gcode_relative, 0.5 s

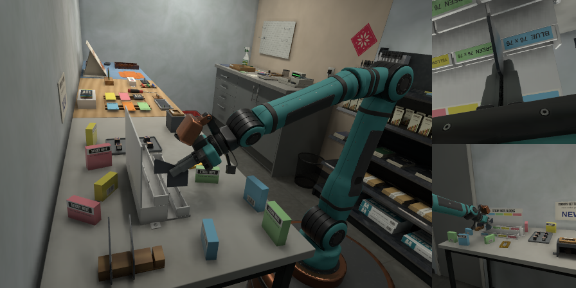R 694 39 101, 83 -2 -55, 3 100 0, 2. Base. Camera 832 675 453, -34 -86 -38, -94 32 11

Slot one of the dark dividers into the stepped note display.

G91 G1 X9.5 Y-4.3 Z-13.6 A0.0 B-0.1 C4.6 S0.0
